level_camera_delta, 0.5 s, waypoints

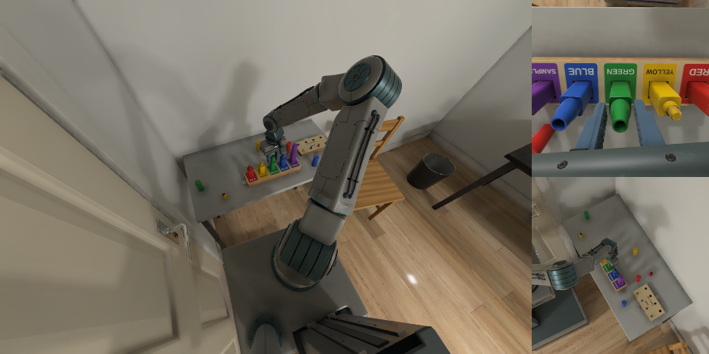R 33 668 567, 0 100 1, -88 0 -47, 31. Base. Head -19 55. Camera 774, 0 82 57, 100 0 0

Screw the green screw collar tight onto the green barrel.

R500500500500505500486
